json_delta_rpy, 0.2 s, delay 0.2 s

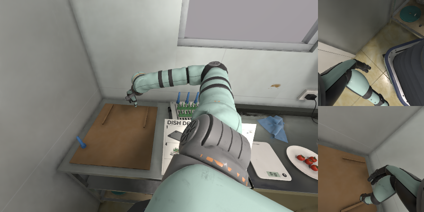R 449 -464 1035, -1 -1 -100, 94 -35 -1, 36, tips 13 15 105, 18 63 105, 3 64 106. L 87 275 537, -56 -40 -73, -67 -29 68, 81, tips 13 10 103, 18 -89 104, 3 -90 105. Base. Head -58 41. Camera 50 -74 1497, 38 -65 -66, -85 -52 2

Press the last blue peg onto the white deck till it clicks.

{"right": {"position": {"x": 26.8, "y": 40.3, "z": 0.2}, "rotation": {"roll": 0.1, "pitch": -0.1, "yaw": 6.2}}}
